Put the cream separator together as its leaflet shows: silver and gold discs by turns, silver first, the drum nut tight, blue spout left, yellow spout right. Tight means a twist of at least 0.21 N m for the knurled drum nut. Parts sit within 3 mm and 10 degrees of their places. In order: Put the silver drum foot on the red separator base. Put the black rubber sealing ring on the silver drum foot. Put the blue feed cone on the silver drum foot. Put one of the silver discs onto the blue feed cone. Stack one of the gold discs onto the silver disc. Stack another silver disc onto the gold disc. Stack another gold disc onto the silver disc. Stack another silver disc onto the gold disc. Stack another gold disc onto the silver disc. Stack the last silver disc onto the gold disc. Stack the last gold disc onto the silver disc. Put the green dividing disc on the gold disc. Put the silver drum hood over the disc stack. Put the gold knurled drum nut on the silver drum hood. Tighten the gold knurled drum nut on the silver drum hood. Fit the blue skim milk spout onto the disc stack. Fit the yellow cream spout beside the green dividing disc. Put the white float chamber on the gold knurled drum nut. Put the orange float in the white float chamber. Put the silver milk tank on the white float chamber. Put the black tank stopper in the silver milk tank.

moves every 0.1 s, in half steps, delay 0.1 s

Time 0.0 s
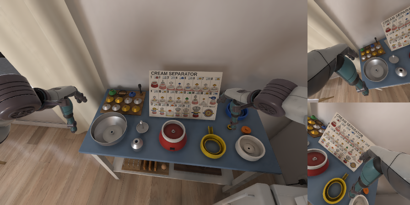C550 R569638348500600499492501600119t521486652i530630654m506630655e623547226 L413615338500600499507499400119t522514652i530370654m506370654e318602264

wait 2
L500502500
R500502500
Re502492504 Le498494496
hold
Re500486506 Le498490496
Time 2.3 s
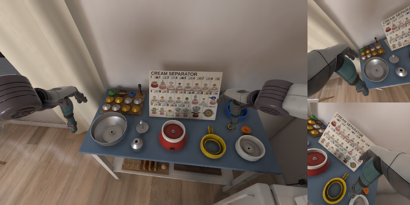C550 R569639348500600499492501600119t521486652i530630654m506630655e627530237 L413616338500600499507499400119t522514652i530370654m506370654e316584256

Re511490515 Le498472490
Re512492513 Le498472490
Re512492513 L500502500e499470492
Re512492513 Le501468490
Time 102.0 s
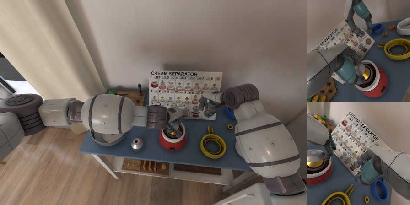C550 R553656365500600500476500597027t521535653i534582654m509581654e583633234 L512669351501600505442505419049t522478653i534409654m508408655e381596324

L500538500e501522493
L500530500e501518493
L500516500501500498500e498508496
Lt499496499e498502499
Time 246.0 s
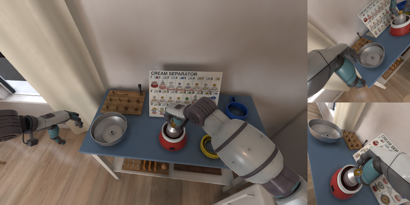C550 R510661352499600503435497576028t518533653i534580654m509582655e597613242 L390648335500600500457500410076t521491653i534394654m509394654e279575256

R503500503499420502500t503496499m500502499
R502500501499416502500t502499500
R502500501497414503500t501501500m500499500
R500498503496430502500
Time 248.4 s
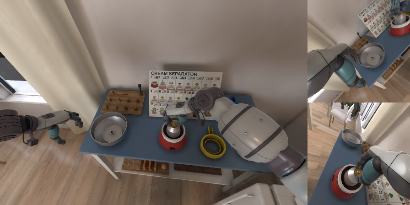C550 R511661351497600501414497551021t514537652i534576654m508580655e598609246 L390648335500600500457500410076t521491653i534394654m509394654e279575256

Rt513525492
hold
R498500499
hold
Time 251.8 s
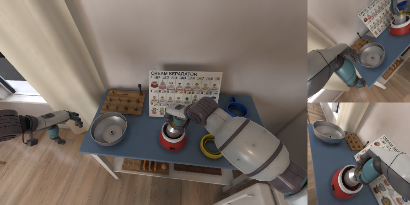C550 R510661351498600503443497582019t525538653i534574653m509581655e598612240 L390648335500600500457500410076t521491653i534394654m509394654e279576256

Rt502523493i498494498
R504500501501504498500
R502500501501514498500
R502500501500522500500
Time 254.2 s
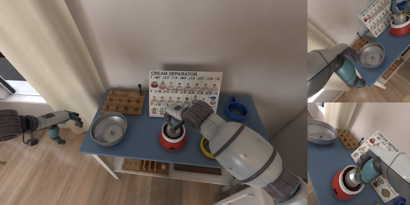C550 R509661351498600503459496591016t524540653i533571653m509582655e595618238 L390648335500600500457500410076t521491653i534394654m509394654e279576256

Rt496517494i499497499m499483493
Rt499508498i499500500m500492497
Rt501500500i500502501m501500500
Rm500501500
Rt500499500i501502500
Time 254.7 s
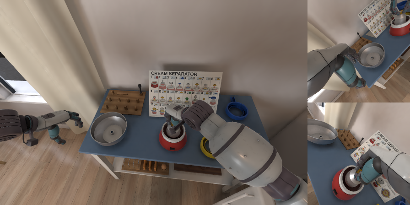C550 R509661351498600503459496591018t524539653i533570653m509584655e595618238 L390648335500600500457500410076t521491653i534394654m509394654e279576256

Ri501502500m499500500
Rt500498500i500503500m500501500
Rt499494500i500508501m500505500
Rt498492500i500510501m500505499
Rt498494500i501509501m500502499
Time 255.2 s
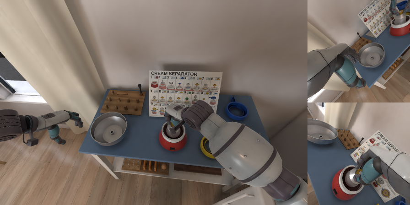C550 R509661351498600503459496591030t523533653i533579653m509588655e595618238 L390648335500600500457500410076t521491653i534394654m509394654e279576256

Rt498498500i501506501m500499499
Rm500497500
hold
hold
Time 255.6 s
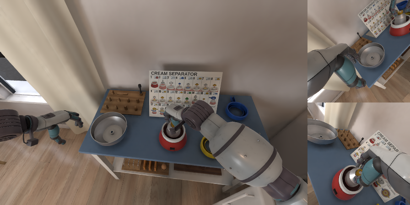C550 R509661351498600503459496591034t521531653i534584654m509586654e595618238 L390648335500600500457500410076t521491653i534394654m509394654e279576256

hold
R500500500498502499500i500501500e481530494
Re465554488
Re459560486
Re458558484
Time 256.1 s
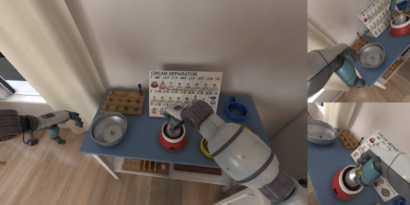C550 R509661351498600503459497591034t521531653i534585654m509585654e589627236 L390648335500600499457500410076t521491653i534394654m509394654e279576256

Re455558487
Re452556488
Re450556491
R500500500e461542493
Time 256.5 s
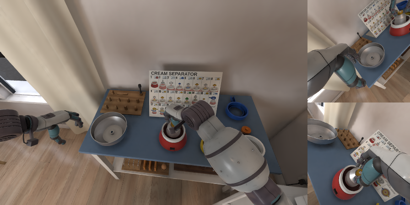C550 R509661351498600503459496591034t521531653i534585654m509585654e579639233 L390648335500600500457500410076t521491653i534394654m509394654e279575256

Re481520497
hold
hold
hold
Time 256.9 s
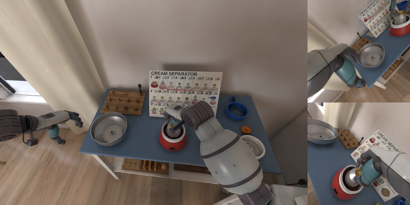C550 R509661351498600503459497591034t521531653i534585654m509586654e577641232 L390648335500600500457500410076t521491653i534394654m509394654e279576256

hold
R504486501
R507472501
R507464501
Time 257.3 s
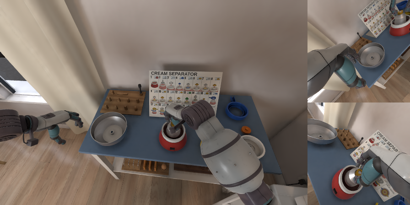C550 R510658351498600503459497591034t521531653i534585654m509586654e578640233 L390648335500600500457500410076t521491653i534394654m509394654e279576256

R503468500
R500478500
hold
hold
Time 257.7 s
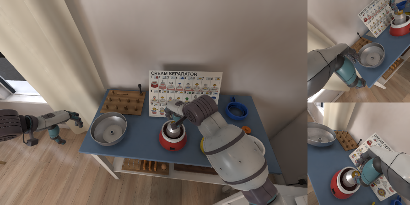C550 R510654351498600503459497591034t521531653i534585654m509586654e579639235 L390648335500600499457500410076t521491653i534394654m509394654e279576256

hold
Rt500498501i500504501m500501500
Rt499481502i500524499m501513500
Rt497456498i499550491m500539496
Rt498439485i497557483m498556488
Rt501447476i496544480m497556478
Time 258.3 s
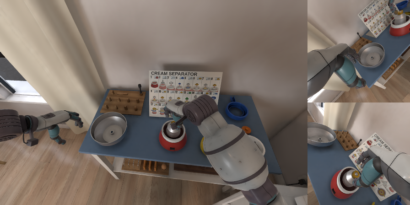C550 R510654351498600503459497591077t520510655i534612653m509603654e579639235 L390648335500600500457500410076t521491653i534394654m509394654e279576256

Rt502471481m497534482
Rt502485488i499512491
Rm499506496
Rt501497497m500503498
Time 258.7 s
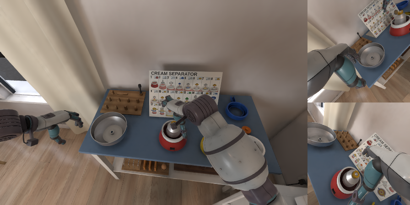C550 R510654351498600503459497591119t521457633i530658632m506658633e579639235 L390648335500600500457500410076t521491653i534394654m509394654e279576256

Rt500499498
Rt500499498
hold
R508502499500504500500t500504503i500497504m500496504
R525506498500508500500t500507507i500493507m500493507
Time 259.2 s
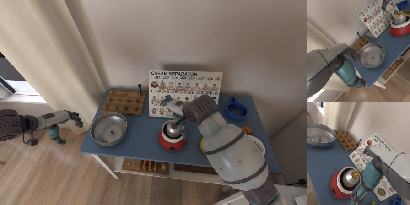C550 R510654351498600503460497592119t522456631i530659632m506659633e579639234 L390648335500600500457500410076t521491653i534394654m509394654e279576256

R548514497500514500500t500510510i500490509m500490509
R574520498500524500500t500511509i500489509m500489509
R592524501500530500500t500511508i500489509m500489509
R601526506500532500500t500509505i500494504e496506459
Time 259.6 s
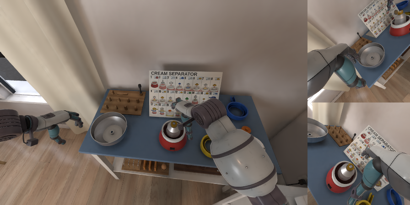C550 R525658351498600503476497597119t522469642i530646643m506646644e580638226 L390648335500600500457500410076t521491653i534394654m509394654e279576256

R604528511500534497500i500494504m500495504
R602528517500534497500t500503502i500496503m500496503
R602526523500534497500i500499501m500499500
R601526527500534497500t500497498i500496501m500496501
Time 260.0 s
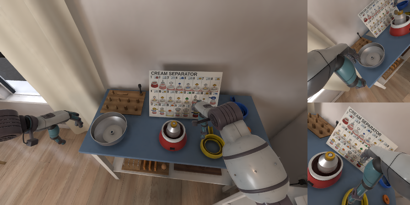C550 R547664355499600502500498600119t521476646i530641647m506641649e579640221 L390648335500600500457500410076t521491653i534394654m509394654e279576256

R600524531500534497500t500495497i500499501m500499500
R599524536501534498500t500501501
R598524540501532498500t500506502i500498501m500499500
R596524542500530497500t500514504i499492502m500496501
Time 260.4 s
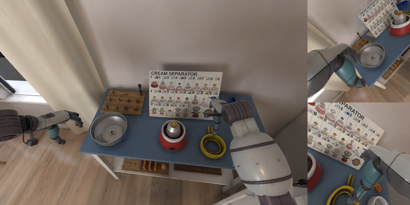C550 R568669363499600502525498597119t521476646i530639648m506639649e577642225 L390648335500600500457500410076t521491653i534394654m509394654e279576256

R597524544500532497500t500500499i500500499m500501500
R594524547500532497500t500497499
R591522550500534497500t500495499i500505499
R590522555500536497500i500502500
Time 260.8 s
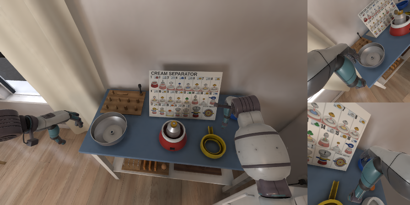C550 R589674373500600501547499588119t521477646i530639648m506640649e575643236 L390648335500600500457500410076t521491653i534394654m509394654e279576256

R586522559501536498500
R582520564503534497500
R580520564501534496500
R575520563501532496500
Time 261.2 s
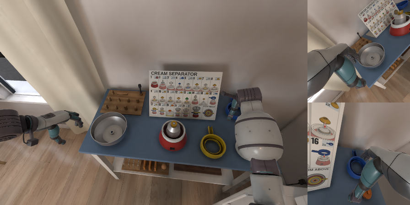C550 R607679386500600501568500573119t521477646i530640648m506640649e570642254 L390648335500600500457500410076t521491653i534394654m509394654e279576256

R559522551501524496500
R533526532500514497500
R515522513500508497500
R503508505
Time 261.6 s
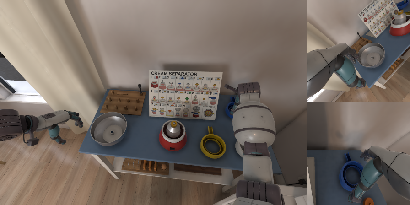C550 R616684394500600500577500563119t521477646i530640648m506640649e567639265 L390648335500600499457499410076t521491653i534394654m509394654e279576256

R500500503503500497500
hold
hold
hold
